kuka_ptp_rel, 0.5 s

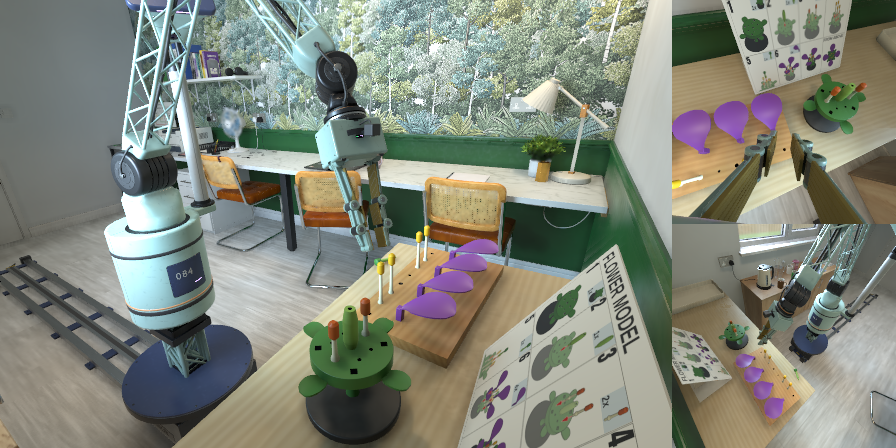R joints -8 27 112 -39 25 70, 829 24 204, 38 -22 -90, -48 -88 1, 28. Torso joints 31. Camera 1133 -546 493, -53 76 -37, 83 56 -4

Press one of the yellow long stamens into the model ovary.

PTP_REL {A1 -1.00, A2 1.30, A3 4.14, A4 -3.72, A5 -8.05, A6 -4.54}
